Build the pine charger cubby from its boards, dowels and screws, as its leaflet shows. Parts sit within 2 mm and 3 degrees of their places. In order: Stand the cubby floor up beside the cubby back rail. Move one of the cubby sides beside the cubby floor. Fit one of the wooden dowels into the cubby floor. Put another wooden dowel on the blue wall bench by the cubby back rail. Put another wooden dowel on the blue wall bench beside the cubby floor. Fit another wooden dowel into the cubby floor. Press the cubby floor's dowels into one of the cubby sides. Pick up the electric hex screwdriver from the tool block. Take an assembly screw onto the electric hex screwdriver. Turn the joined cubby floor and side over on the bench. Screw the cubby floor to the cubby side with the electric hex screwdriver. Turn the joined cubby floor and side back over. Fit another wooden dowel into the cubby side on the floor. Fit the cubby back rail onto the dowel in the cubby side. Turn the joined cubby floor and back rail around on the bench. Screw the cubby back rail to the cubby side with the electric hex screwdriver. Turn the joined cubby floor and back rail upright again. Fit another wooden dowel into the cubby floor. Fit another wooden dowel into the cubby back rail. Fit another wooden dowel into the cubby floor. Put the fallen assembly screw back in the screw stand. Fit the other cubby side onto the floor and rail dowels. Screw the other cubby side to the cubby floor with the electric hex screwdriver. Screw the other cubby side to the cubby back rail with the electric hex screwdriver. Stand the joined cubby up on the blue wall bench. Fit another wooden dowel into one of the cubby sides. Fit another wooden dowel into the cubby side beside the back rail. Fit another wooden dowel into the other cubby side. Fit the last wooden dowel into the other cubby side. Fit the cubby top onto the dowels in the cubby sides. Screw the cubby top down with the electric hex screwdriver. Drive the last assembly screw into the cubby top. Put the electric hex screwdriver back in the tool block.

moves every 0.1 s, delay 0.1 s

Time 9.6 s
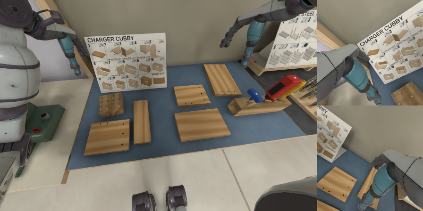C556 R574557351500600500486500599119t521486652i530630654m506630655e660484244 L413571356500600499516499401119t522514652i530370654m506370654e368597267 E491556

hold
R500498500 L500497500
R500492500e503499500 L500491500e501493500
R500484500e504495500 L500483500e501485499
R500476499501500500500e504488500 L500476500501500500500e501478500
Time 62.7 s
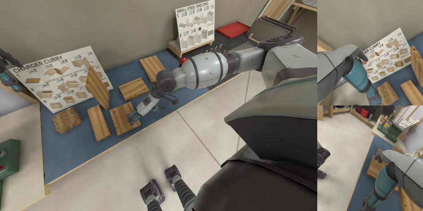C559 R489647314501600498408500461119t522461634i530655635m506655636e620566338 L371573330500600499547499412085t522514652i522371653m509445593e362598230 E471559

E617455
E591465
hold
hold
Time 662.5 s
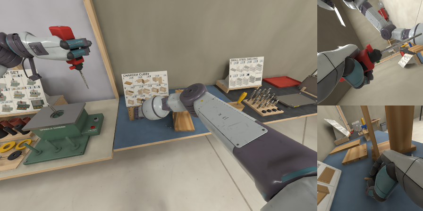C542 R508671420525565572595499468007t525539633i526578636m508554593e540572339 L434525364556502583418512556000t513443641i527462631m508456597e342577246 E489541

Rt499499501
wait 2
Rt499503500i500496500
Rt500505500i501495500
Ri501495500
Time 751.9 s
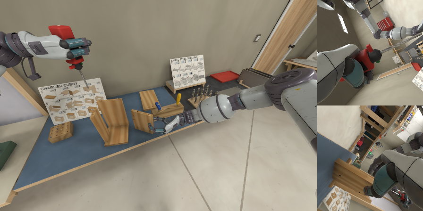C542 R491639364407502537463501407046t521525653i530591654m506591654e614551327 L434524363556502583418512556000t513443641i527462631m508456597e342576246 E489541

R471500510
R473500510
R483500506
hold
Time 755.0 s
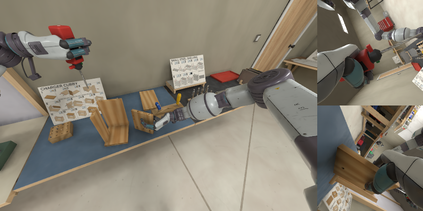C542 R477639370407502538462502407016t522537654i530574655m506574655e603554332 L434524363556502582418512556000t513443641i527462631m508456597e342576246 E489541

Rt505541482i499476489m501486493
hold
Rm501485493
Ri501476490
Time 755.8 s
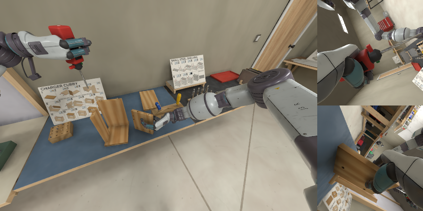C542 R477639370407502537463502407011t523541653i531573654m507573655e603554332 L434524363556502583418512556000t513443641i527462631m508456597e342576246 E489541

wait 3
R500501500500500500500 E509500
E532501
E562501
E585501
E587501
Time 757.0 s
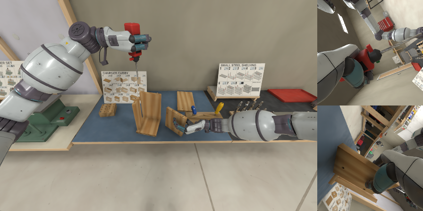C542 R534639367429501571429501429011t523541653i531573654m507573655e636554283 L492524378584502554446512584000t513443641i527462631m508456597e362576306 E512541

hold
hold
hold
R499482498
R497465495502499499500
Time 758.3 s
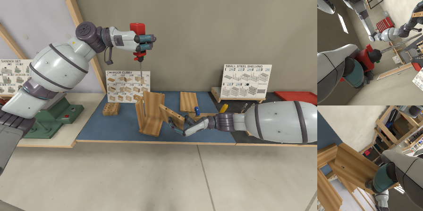C542 R520610346423493563439539431011t523542653i531573654m507573655e645533270 L495524378585502552448512585000t513443641i527462631m508456597e363576308 E513541

R475470471516494491500e500475494
R476472476515495491500e494467500
R477476484515495491500e486463508
R479481492516495491500e484465511
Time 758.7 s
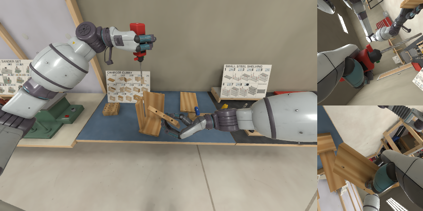C542 R510598335418490556450561438011t523542653i531573654m507573655e645522267 L495524378585502552448512585000t513443641i527462631m508456597e363576309 E513541

R481484502516494491500e480467514
R483487509516495491500e477468516
R486493518515495491500e473469519
R487494524516495491500e472472519
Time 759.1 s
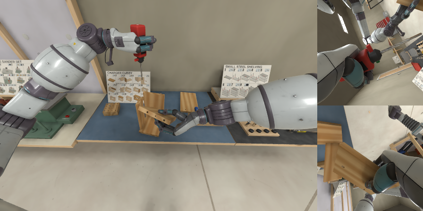C542 R502592336412489547464579451011t523542653i531574654m507573655e637510273 L495525378585503552448512585000t513443641i527462631m508456597e363576308 E513541

R487495531516495491500e469475521
R488497534516496491500e468478521
R489499536516496491500e469482520
R490499537516496491500e469485519
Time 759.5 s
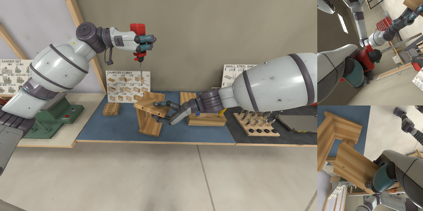C542 R497591349408491538478592468011t523542653i531574654m507573655e625499281 L495524378585502552448512585000t513443641i527462631m508456597e363576308 E513541

R490499538516496491500e467486519
R490499538516496491500t503537483i498475488m500484492
R489500538516496491500
R490502536516496491500e472495516
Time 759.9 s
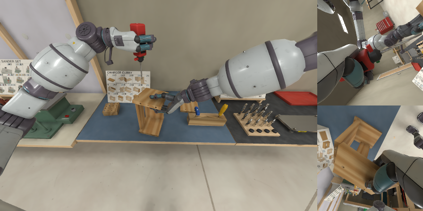C542 R493590364405496530492599489011t524542653i533573654m507573655e612493289 L495524378585502552448512585000t513443641i527462631m508456597e363576308 E513541

R493511525511497494500e480504515
R497519512506499497500e493515512
R500517503e502516507
Re504509502
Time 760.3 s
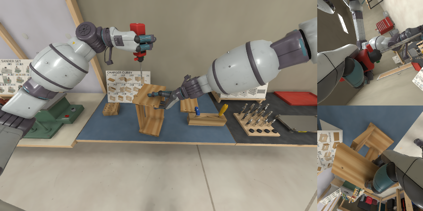C542 R490596373403500525500600502011t524541653i535572654m507573655e604494295 L495524378585502552448512585000t513443641i527462631m508456597e364576308 E513541

hold
hold
hold
hold
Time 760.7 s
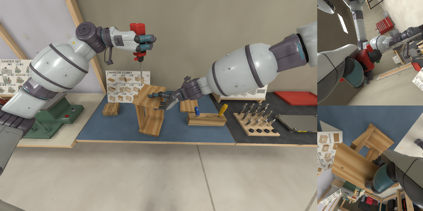C542 R490596373403500526500600502011t524541653i535572654m507573655e604496296 L495524378585502552448512585000t513443641i527462631m508456597e363576309 E513541

hold
R500500499
hold
hold
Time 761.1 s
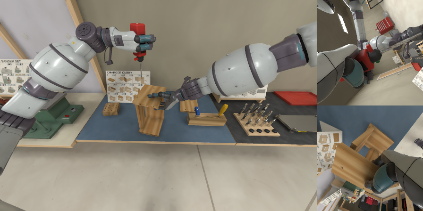C542 R490597373403500526500600502011t524541653i535572654m507573655e604496296 L495524378585502552448512585000t513443641i527462631m508456597e363576308 E513541

hold
L493507511496496506500
L487515522492492511500
Rt503538484i494475489 L482518528490490513500
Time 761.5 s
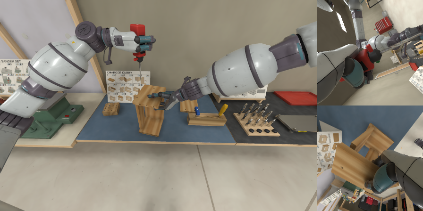C542 R490597373403500526500600502011t524541653i535572654m507573655e604496296 L493526381583508555444512582000t513443641i527462631m508456597e363575308 E513541

L483519527490490514500
L483518528490489514500
L484518527490489514500
L483518528490489514500
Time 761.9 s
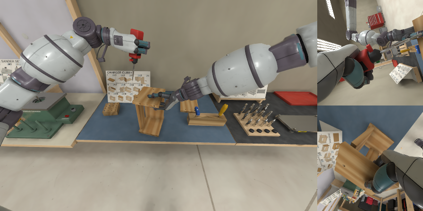C542 R490597373403500526500600502011t525541653i531574654m506572654e604496296 L486535393571530563431511572000t513443641i527462631m508456597e359566308 E513541

L483518528490490515500
L484518528489490515500
L484518528489489514500
L484519529490489514500
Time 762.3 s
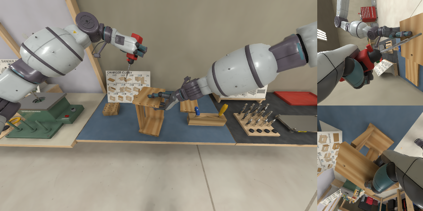C542 R490597373403500526500600502011t525541653i531574654m506572654e604496296 L479545405555551566421506561000t513443641i527462631m508456597e361558311 E513541

L485517527491490513500
L492510516494493509500
L497503506
hold
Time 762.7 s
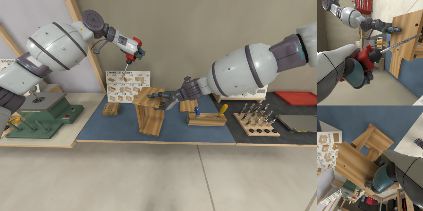C542 R490597373403500526500600502011t525541653i531574654m506572654e604496296 L473551414539564566414500551000t513443641i527462631m508456597e364554315 E513541

hold
Rt501537483
hold
L502499499
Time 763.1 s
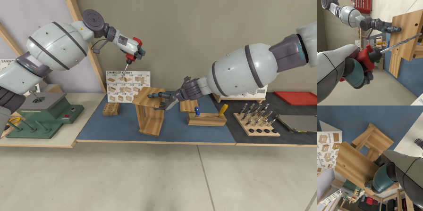C542 R490597373403500526500600502011t524541653i531574654m506572654e604496296 L473551415539564566414500551000t513443641i527462631m508456597e365553316 E513541

hold
hold
hold
R500501503505501499500e502505501 L500499499
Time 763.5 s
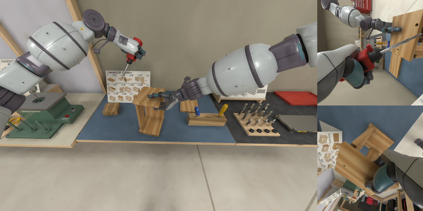C542 R490597373403500526500600502011t524542653i531574654m506572654e604496296 L473551414539564566414500551000t513443641i527462631m508456597e365553316 E513541

R499503506509502498500
R500504504508501498500e506510501
R500501501t500537484
hold
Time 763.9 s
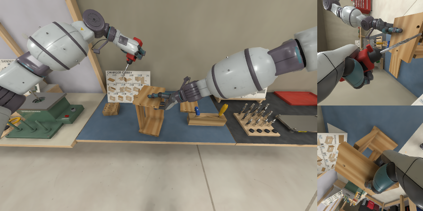C542 R490598375404500527503599510011t524542653i531574654m506572654e606499296 L473551414539564566414500551000t513443641i527462631m508456597e365553315 E513541

hold
hold
hold
R500502500
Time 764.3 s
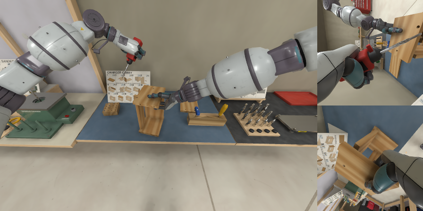C542 R490598375404500527503599510011t524542653i531574654m506572654e606499296 L473551414539564566414500551000t513443641i527462631m508456597e365553316 E513541

R500505500499500501500
R500507500
R500507500 L500499499
R500506500
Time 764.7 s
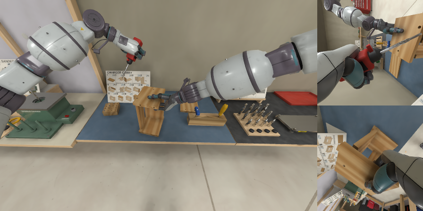C542 R490600375404499527502600509011t524542653i531574654m506572654e606501297 L473551414539564566414500551000t513443641i527462631m508456597e365553316 E513541

R500504500
R500503500
hold
Rt499538483
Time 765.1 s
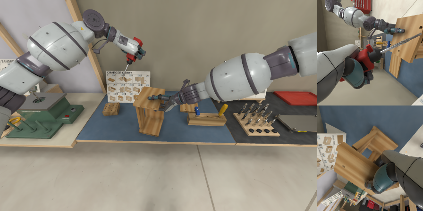C542 R490602375404499527502600510011t524541653i531573654m506572654e606503298 L474551414539564566414500551000t513443641i527462631m508456597e365554316 E513541

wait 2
R499506500
R499510501
R499510501
hold
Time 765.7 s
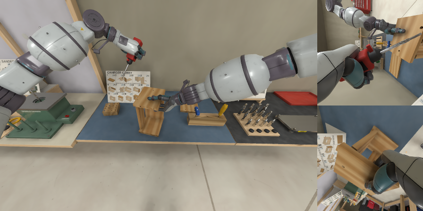C542 R490603375404499527501600510011t523539653i531571654m506570654e606504299 L473551414539564566414500551000t513443641i527462631m508456597e365554316 E513541

Ri498478490m501489494
hold
Rt500532489i500484493m500492496
Rt501511497i503494498m499497499
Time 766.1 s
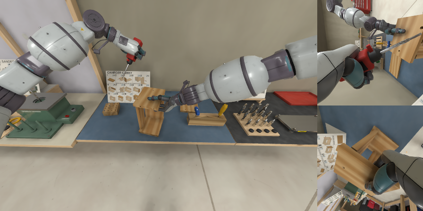C542 R490603376404498527501599510011t522538653i526570653m507569653e607505299 L473551414539564566414500551000t513443641i527462631m508456597e365554316 E513541

Rt501500500i502501500m499501500
Ri501502500
Rt500502500i501503501m500503501
Rt500504499i501503501
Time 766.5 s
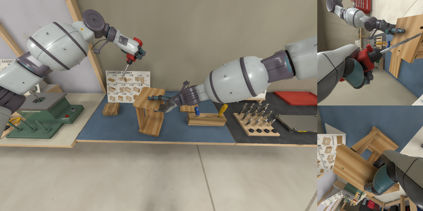C542 R490604375404499527501600510017t523532654i529570653m506569653e607505299 L473551414539564566414500551000t513443641i527462631m508456597e365554316 E513541

Rt500503498i501504500m500504500
Rt500501498i500507500m500509500
Rt499499498i500511501m500513501
R500501499t498496499i500513501m500514501
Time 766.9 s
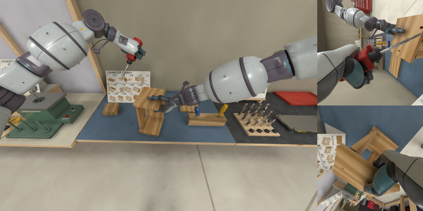C542 R490604375404499527502600510024t523530654i530574653m506573653e606505299 L473551414539564566414500551000t513443641i527462631m508456597e365554316 E513541

Rt498493499i500513501m500513501
hold
Rt499497500
Rt500501501
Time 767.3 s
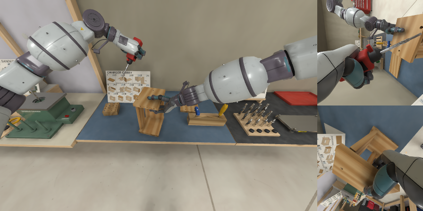C542 R490604375404499527502600510046t521524652i530590655m506590654e606505299 L473551414539564566414500551000t513443641i527462631m508456597e365553316 E513541

hold
hold
hold
hold
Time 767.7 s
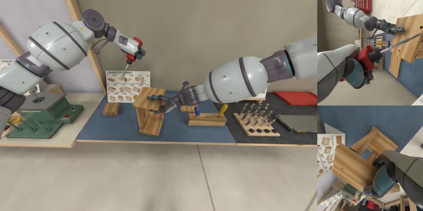C542 R490604375404499527502600510046t521524653i530591655m506591654e606505299 L473551414539564566414500551000t513443641i527462631m508456597e365553316 E513541

R503500499
R516498496
R530497492
R539495490
R540496489
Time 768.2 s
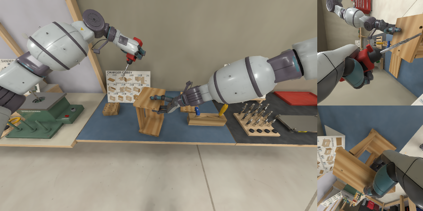C542 R496604373404499527502600510046t521525653i530591655m506591654e611504295 L474551414539564566414500551000t513443641i527462631m508456597e365553315 E513541

R540495490501500501500e526496478
R536497490e526498478
R523498493e516499486
R509498498e505499495
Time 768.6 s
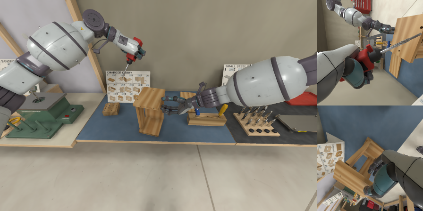C542 R512602369404498528501599510046t521525653i530591655m506591654e621501286 L473551414539564566414500551000t513443641i527462631m508456597e365554316 E513541

hold
hold
L480509504505500495500
L461518507510500490500
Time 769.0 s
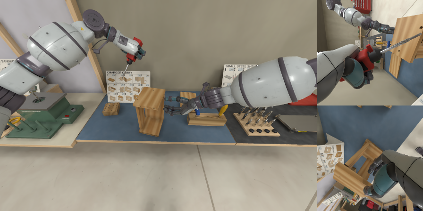C542 R514602368404498527501599510046t521525653i530591655m506591654e622501285 L474551414539564566414500551000t513443641i527462631m508456597e365553316 E513541

L447526508513500488500
L447524509514501487500
L449525510515501487500
L451526511515500487500
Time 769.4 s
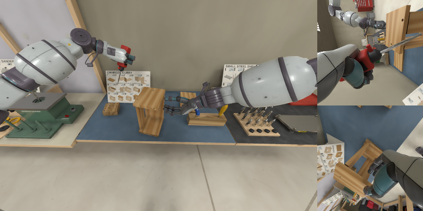C542 R514602368404498527501599510046t521525653i530591655m506591654e622501285 L456559418547545575414505551000t513443641i527462631m508456597e353562302 E513541

L452526510514500488500
L452525510514500488500
L451524511514500488500
L454524510514500488500
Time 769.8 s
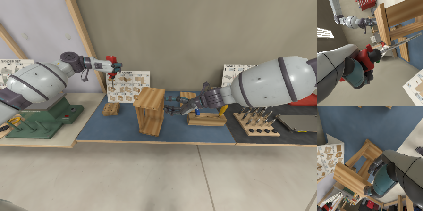C542 R514602368404498527501599510046t521525653i530591655m506591654e622501285 L436568422554520582416509553000t513443641i527462631m508456597e347573290 E513541

L471516507509500492500
L490506503
hold
hold
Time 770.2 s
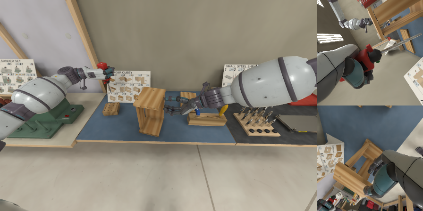C542 R514602368404498527501599510046t521525653i530591655m506591654e622501285 L423574425555502583417512555000t513443641i527462631m508456597e349582287 E513541

hold
hold
hold
L500500500
